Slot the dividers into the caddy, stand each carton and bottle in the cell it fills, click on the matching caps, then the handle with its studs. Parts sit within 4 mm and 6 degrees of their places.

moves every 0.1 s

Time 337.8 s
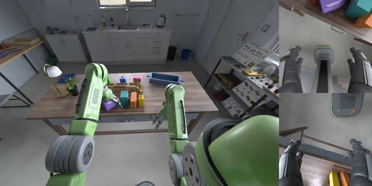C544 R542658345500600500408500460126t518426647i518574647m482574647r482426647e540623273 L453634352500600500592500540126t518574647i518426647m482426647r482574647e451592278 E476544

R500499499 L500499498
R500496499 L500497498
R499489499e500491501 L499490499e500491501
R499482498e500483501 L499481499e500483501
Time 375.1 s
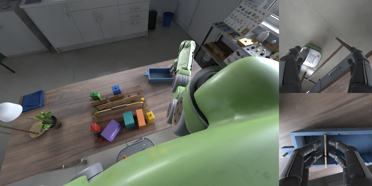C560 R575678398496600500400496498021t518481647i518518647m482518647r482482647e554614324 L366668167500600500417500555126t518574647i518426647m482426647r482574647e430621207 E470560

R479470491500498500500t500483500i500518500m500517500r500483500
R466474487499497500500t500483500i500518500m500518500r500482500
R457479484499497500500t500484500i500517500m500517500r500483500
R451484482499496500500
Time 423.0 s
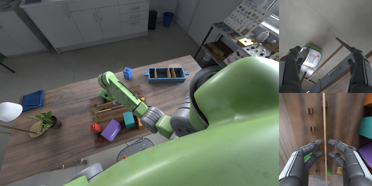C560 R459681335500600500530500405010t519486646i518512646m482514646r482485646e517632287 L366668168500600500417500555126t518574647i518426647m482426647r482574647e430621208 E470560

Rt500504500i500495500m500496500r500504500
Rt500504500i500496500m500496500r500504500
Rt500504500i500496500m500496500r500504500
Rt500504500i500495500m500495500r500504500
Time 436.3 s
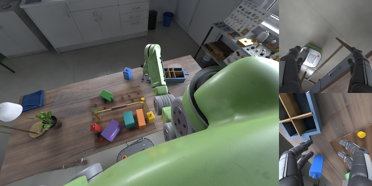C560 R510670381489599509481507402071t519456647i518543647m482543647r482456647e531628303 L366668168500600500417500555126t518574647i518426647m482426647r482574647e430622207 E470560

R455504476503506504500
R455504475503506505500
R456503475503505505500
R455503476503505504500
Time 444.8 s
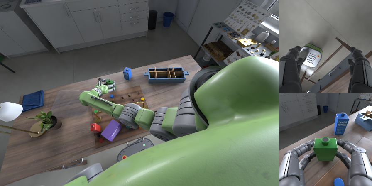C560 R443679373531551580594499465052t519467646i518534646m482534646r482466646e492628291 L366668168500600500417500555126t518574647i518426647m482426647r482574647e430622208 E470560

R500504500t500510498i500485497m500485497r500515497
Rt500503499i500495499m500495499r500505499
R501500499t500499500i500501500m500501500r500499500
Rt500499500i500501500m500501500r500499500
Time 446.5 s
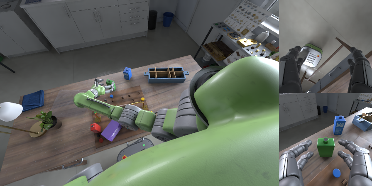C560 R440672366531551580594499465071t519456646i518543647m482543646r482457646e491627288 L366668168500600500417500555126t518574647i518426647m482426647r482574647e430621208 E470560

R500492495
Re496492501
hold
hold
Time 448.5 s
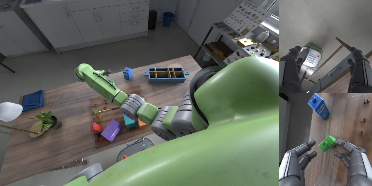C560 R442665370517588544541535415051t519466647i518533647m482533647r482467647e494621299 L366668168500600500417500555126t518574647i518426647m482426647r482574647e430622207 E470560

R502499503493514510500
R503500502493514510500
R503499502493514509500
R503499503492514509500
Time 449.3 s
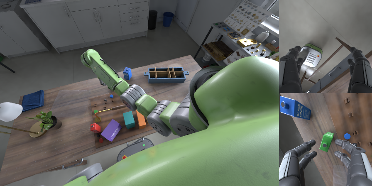C560 R442666372508598518492518402051t519466647i518533647m482533647r482466647e494617309 L366668168500600500417500555126t518574647i518426647m482426647r482574647e430621207 E470560

R504501504492515506500
R504501503492514506500
R503501503492513505500
R503501502493511504500
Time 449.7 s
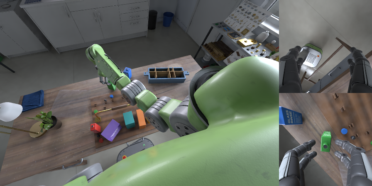C560 R443667374502600505471505405051t519466647i518533647m482533647r482466647e494615314 L366668167500600500417500555126t518574647i518426647m482426647r482574647e430622207 E470560

R502502501495509503500
R502503501496506502500
R502502501498503501500
hold
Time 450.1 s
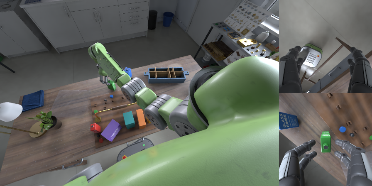C560 R443668374500600500463500407051t519466647i518533647m482533647r482466647e495614317 L366668167500600500417500555126t518574647i518426647m482426647r482574647e430621207 E470560

hold
hold
R501507499
R500515498
R500517498
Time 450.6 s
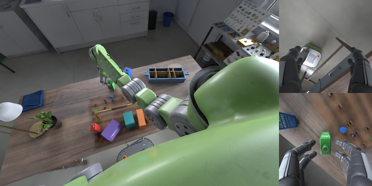C560 R443671374500600500463500407051t519466647i518533647m482533647r482466647e495615317 L366668167500600500417500555126t518574647i518426647m482426647r482574647e430621207 E470560

R501514500500500501500
R501508500
hold
hold
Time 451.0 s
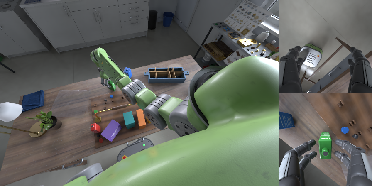C560 R443675374500600500463500407051t519466647i518533647m482533647r482466647e495617316 L366668167500600500417500555126t518574647i518426647m482426647r482574647e430621207 E470560

Rt500503500i500497500m500497500r500503500
Rt500509500i500491500m500491500r500508500
Rt500513500i500488500m500488500r500512500
Rt500512500i500488500m500488500r500512500
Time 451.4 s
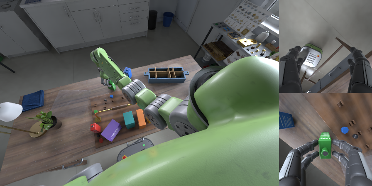C560 R443675374500600500463500407032t519477647i518524647m482524647r482475647e495617316 L366668167500600500417500555126t518574647i518426647m482426647r482574647e430621207 E470560

Rt500503499i500496499m500495499r500504499
Rt500507497i500490496m500490496r500509497
Rt500512495i500482493m500483493r500516494
Rt500514495i500480493m500481493r500519493
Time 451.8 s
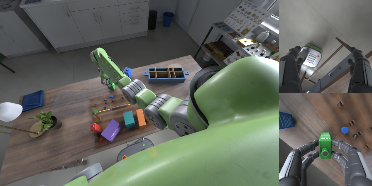C560 R443675374500600500463500407028t519478646i518522646m482521646r482478646e495617316 L366668167500600500417500555126t518574647i518426647m482426647r482574647e430621207 E470560

Rm500482494
R502496499i500482494
R502491499
R501484500
R501480500
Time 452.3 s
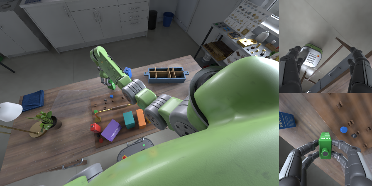C560 R443672374500600500463500407028t519478646i518522646m482521646r482478646e495616316 L366668167500600500417500555126t518574647i518426647m482426647r482574647e430621207 E470560

R502478499
R502480499
R501487500
R501494500
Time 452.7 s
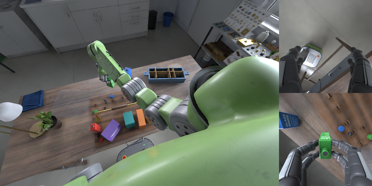C560 R443664374499600500463500407028t519478646i518522646m482521646r482478646e495613317 L366668167500600500417500555126t518574647i518426647m482426647r482574647e430621207 E470560

hold
hold
R514495502500503500500
R527490504500507500500
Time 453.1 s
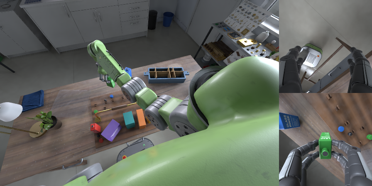C560 R445663374500600500462500408028t519478646i518522646m482521646r482478646e496613316 L366668167500600500417500555126t518574647i518426647m482426647r482574647e431621207 E470560

R539486507500510500500
R547484508500512500500
R551484509499513500500
R552484509499513499500
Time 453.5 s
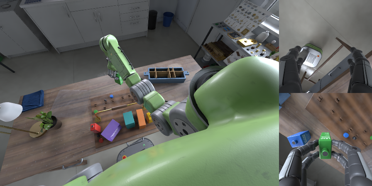C560 R463657377499600501447500415028t519478646i518522646m482521646r482478646e506615316 L366668167500600500417500555126t518574647i518426647m482426647r482574647e430621207 E470560

R552486509499513499500
R552487510500514499500
R552489510500514499500
R553490509499514499500
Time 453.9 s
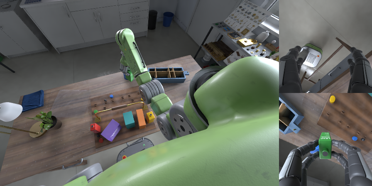C560 R484652381499600501431500428028t519478646i518522646m482521646r482478646e516614315 L366668167500600500417500555126t518574647i518426647m482426647r482574647e430621207 E470560

R554491509499513499500
R555493510500514499500
R554494510500514499500
R553495509500514499500
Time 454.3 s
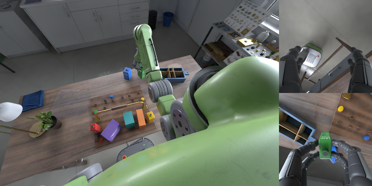C560 R507649385500600501418500443028t519478646i518522646m482521646r482478646e525613315 L366668167500600500417500555126t518574647i518426647m482426647r482574647e430621207 E470560

R552497509500514500500
R553499509500514500500
R553500509500513499500
R553500510500513499500
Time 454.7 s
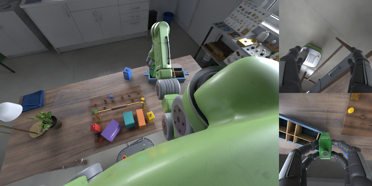C560 R530648389500600500408500461028t519478646i518522646m482521646r482478646e534612317 L366668168500600500417500555126t518574647i518426647m482426647r482574647e430621207 E470560

R553502509500514499500
R552504509500514499500
R551505509500513499500
R550506508501513499500
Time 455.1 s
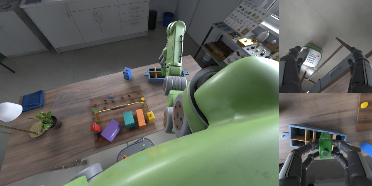C560 R552650394500600499402500481028t519478646i518522646m482521646r482478646e543612322 L366668168500600500417500555126t518574647i518426647m482426647r482574647e430621207 E470560

R545506507501512499500
R538507506501510500500
R527508504501507500500
R517509502501505499500
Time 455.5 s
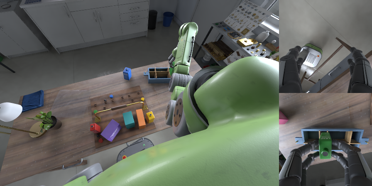C560 R568653396500600500400500496028t519478646i518522646m482521646r482478646e550614325 L366668167500600500417500555126t518574647i518426647m482426647r482574647e429621207 E470560

R508506501
hold
hold
R500499498
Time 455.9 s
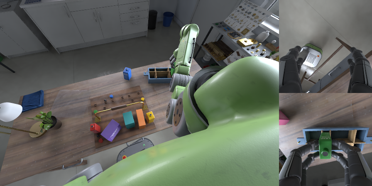C560 R570655397501600500400501498028t519478646i518522646m482521646r482478646e551615325 L366668167500600500417500555126t518574647i518426647m482426647r482574647e430621207 E470560

hold
hold
R500499498
R499499498
hold
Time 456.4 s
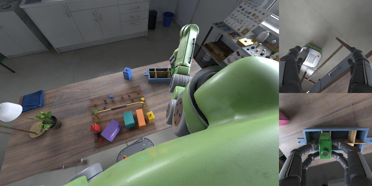C560 R570655397501600500400501498028t519478646i518522646m482521646r482478646e551615325 L366668167500600500417500555126t518574647i518426647m482426647r482574647e430621207 E470560

hold
hold
R500501499
R499504499500499501500
R499505499
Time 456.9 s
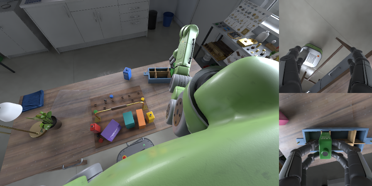C560 R570656397501600500400501497028t519478646i518522646m482521646r482478646e551616325 L366668168500600500417500555126t518574647i518426647m482426647r482574647e430621207 E470560

R500504499500500500500
R500503499
R500503499
hold
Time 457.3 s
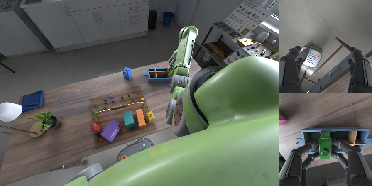C560 R570658397501600500400501497028t519478646i518522646m482521646r482478646e551617325 L366668167500600500417500555126t518574647i518426647m482426647r482574647e430621207 E470560

hold
hold
R501506499
R501513499500500499500
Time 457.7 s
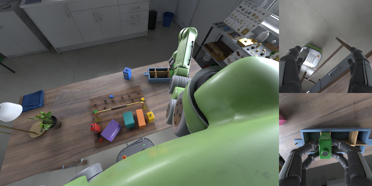C560 R570660397501600500400501497028t519478646i518522646m482521646r482478646e551617325 L366668168500600500417500555126t518574647i518426647m482426647r482574647e430621207 E470560

R501518499
R500520499
R500521499
R500520499
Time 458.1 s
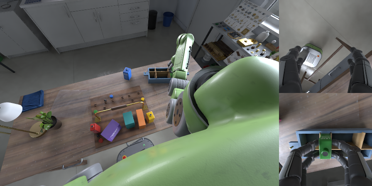C560 R570669397501600500400501497028t519478646i518522646m482521646r482478646e550621324 L366668167500600500417500555126t518574647i518426647m482426647r482574647e430621207 E470560

R500517498
R500513498
hold
R501501499
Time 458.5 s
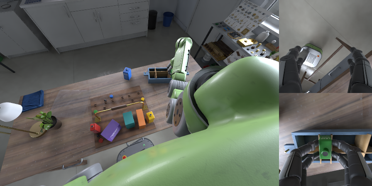C560 R570674397501600500400501497028t519478646i518522646m482521646r482478646e550624323 L366668167500600500417500555126t518574647i518426647m482426647r482574647e430622207 E470560

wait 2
Rt500511496i500486495m500487496r500514495
Rt500504499i500495499m500496499r500505499
Rt500499500i500501500m500501500r500499500
Rt500498500i500501500m500501500r500499500
R500500499t500498500i500501500m500501500r500498500
Rt500498500i500502500m500502500r500498500
Rt500497500i500503500m500503500r500496500
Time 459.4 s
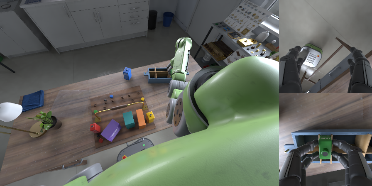C560 R570674397501600500400501497034t519475647i518525646m482524646r482474646e550624323 L366668168500600500417500555126t518574647i518426647m482426647r482574647e430621207 E470560

Rr500497500
Rt500498500i500502500m500503500r500499500
Ri500502500
Rt500499500r500499500
Rm500501500
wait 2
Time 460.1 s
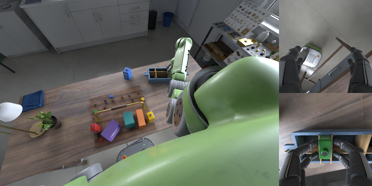C560 R570674397501600500400501497040t519472647i518528646m482528646r482472646e550624323 L366668168500600500417500555126t518574647i518426647m482426647r482574647e430621207 E470560

R501485499t500494500i500506500m500506500r500494500
R504471498500499500500t500491500i500509500m500510500r500491500
R514468493500496500500m500508500
R527473488500492501500
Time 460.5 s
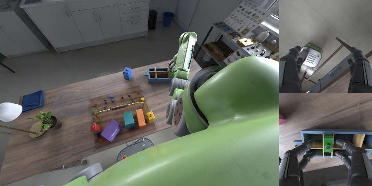C560 R572665395502600501400502495055t519464647i518535646m482536646r482464646e552621323 L366668167500600500417500555126t518574647i518426647m482426647r482574647e430621207 E470560

R541484484499488501500
R550496482499486500500
R553503481500485500500
R552506480500485500500
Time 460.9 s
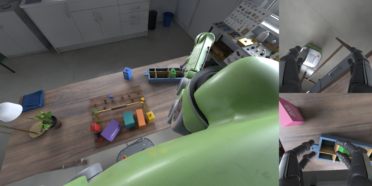C560 R594662387500600501404500472058t519463647i518537646m482537646r482463646e560618320 L366668168500600500417500555126t518574647i518426647m482426647r482574647e429621207 E470560

R552506480500485500500
R551506479500485500500
R551505479500485499500
R551505480500485499500
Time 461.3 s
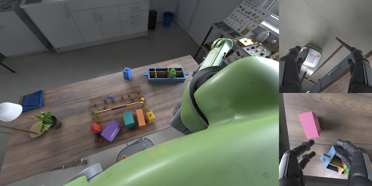C560 R617665379500600500413500451058t519463647i518537646m482537646r482463646e571616318 L366668168500600500417500555126t518574647i518426647m482426647r482574647e429621207 E470560

R546504482500487500500
R539504485500489500500
R528507489500491499500
R517508493500494499500
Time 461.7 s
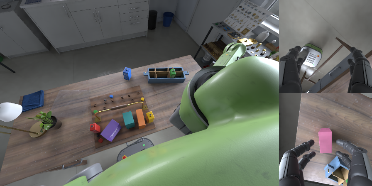C560 R631668373499600499422499438058t519463647i518537646m482537646r482463646e579612317 L366668168500600500417500555126t518574647i518426647m482426647r482574647e429621207 E470560

R507505496
hold
R499499499
hold
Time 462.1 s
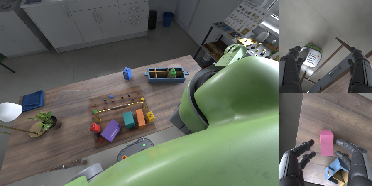C560 R633669373499600500422499437058t519463647i518537646m482537646r482463646e581612317 L366668168500600500417500555126t518574647i518426647m482426647r482574647e429622207 E470560

R500499499
hold
R498504499
R495511500501501499500
R495516500
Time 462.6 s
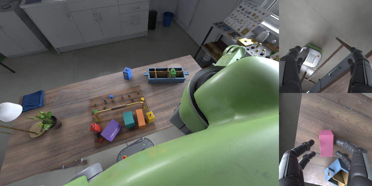C560 R632671373500600500422500438058t519463647i518537646m482537646r482463646e580614316 L366668168500600500417500555126t518574647i518426647m482426647r482574647e429622207 E470560

R497516499
R498511499
R499505499
hold
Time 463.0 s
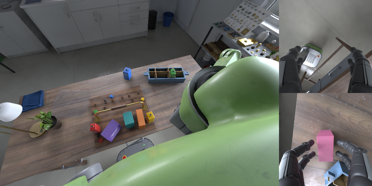C560 R631676373500600500422500438058t519463647i518537646m482537646r482463646e579616316 L366668168500600500417500555126t518574647i518426647m482426647r482574647e429622207 E470560

R500499499
Rt499506500i500495500m500495500r500505500
Rt499511500i500489500m500489500r500511500
Rt500512500i500488500m500488500r500512500
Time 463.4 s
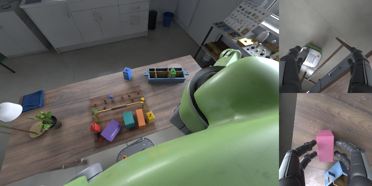C560 R631676373500600500422501438043t518471647i518530646m482530646r482470646e579616316 L366668168500600500417500555126t518574647i518426647m482426647r482574647e429622207 E470560

Rt500504500i500493500m500493500r500508500
Rt500503499i500495499m500495499r500504499
Rt500507498i500491498m500491498r500508498
Rt500509497i500487496m500487496r500511496
Ri500488497r500511497
R500497499
R500494499m500489497
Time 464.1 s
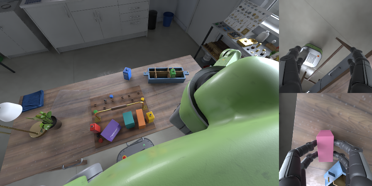C560 R631676373500600500422500438037t518474646i518526646m482526646r482474646e579616316 L366668168500600500417500555126t518574647i518426647m482426647r482574647e429621207 E470560

R500488499
R499480499
R499475499
R500475499
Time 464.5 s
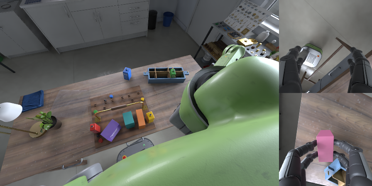C560 R631668373500600501422501438037t518474646i518526646m482526646r482474646e579614316 L366668168500600500417500555126t518574647i518426647m482426647r482574647e429621207 E470560

R500481499
hold
hold
hold
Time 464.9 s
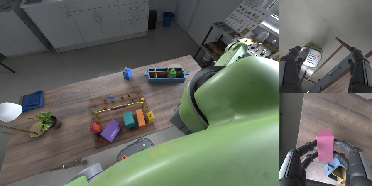C560 R631665373500600500422500438037t518474646i518526646m482526646r482474646e579612316 L366668168500600500417500555126t518574647i518426647m482426647r482574647e429621207 E470560

R494487504500497500500
R487478509500493500500
R477478516500488500500
R470484522500484500500
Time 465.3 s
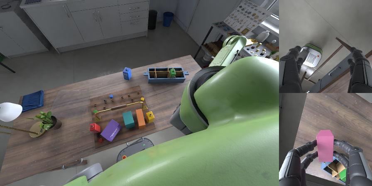C560 R624658378500600500431500428037t518474646i518527646m482526646r482474646e577609318 L366668168500600500417500555126t518574647i518426647m482426647r482574647e429622207 E470560

R466486526500482500500
R466487527500481500500
R466488527500481500500
R466488526500481500500
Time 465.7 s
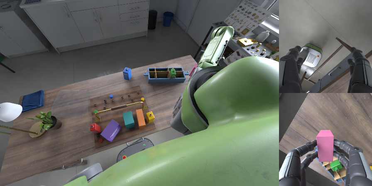C560 R610653390501600500454500411036t518474646i518526646m482526646r482474646e571605324 L366668167500600500417500555126t518574647i518426647m482426647r482574647e429621207 E470560

R466488525500481500500
R466487526501482500500
R466487526501482501500
R467487525500482500500
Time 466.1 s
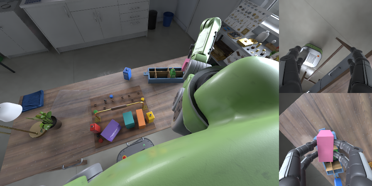C560 R596649402500600500480500402036t518474646i518526646m482526646r482474646e565600332 L366668167500600500417500555126t518574647i518426647m482426647r482574647e429621207 E470560

R470488523500483500500
R474491519501486500500
R482496513501490500500
R488500508501493500500
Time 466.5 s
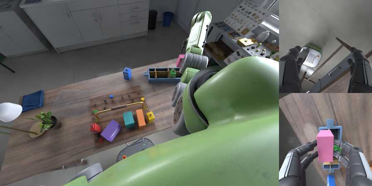C560 R586647410501600500499500400036t518474646i518526646m482526646r482474646e561595337 L366668167500600500417500555126t518574647i518426647m482426647r482574647e430621207 E470560

R494501503500496500500
hold
hold
hold
R500504498501500501500
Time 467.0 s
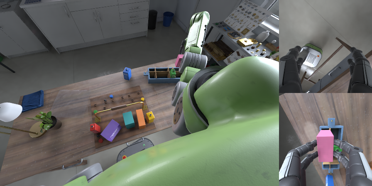C560 R585647411501600500502500400036t518474646i518526646m482526646r482474646e560594338 L366668167500600500417500555126t518574647i518426647m482426647r482574647e429621207 E470560

R500510498502499501500
R500515498
R500515499
R500515499
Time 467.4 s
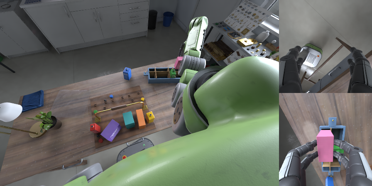C560 R585654411500600501502501400036t518474646i518526646m482526646r482474646e560599337 L366668167500600500417500555126t518574647i518426647m482426647r482574647e429621207 E470560

R500511499500500500500
R500507498
R500504498
R500502498
